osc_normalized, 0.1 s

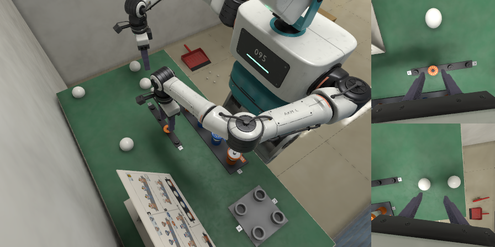R 350 -439 110, -1 2 -100, -30 -95 -1, 70. L 424 -122 64, 0 0 -100, 0 -100 0, 54. Base. Camera 639 329 848, -30 -44 -85, -84 54 1

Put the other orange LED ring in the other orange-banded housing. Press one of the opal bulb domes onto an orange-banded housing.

[0.030, -0.132, -0.023, 0.000, -0.004, -0.037, -0.09, -0.001, -0.001, -0.002, 0.000, 0.000, 0.000, 0.16, 0.000, 0.000, 0.000]
